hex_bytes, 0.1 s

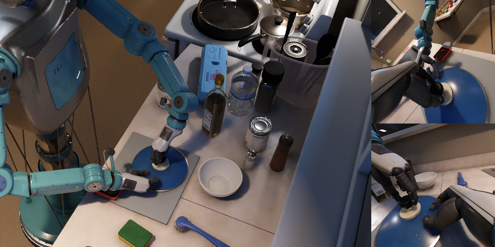R -32 1410 919, 42 62 66, 85 -1 -53, 10, tips 18 29 124, 16 64 124, 6 44 73. L 0 1371 975, 0 100 0, 56 0 83, 23, tips 16 -21 125, 14 -73 126, 7 -44 72. Camera 1448, 5 77 63, 100 -6 0

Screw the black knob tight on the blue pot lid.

800800800800800800DB2800800800800800800800800800800800800800800800F027DB808801800800800800800800
